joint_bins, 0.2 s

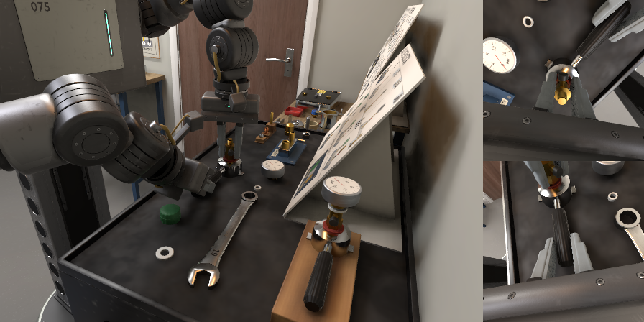R joints 67 28 -67 100 -62 6 -121, 499 -10 18, -8 74 -67, 100 10 0, 22. L joints 116 8 -122 105 -56 19 -54, 494 85 53, 0 0 -100, -86 -51 0, 21. Torso joints 767. Camera 845 -392 337, -49 74 -46, 82 57 4

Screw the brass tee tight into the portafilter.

128 128 128 128 128 128 128 24 128 128 128 129 128 127 124 23 128
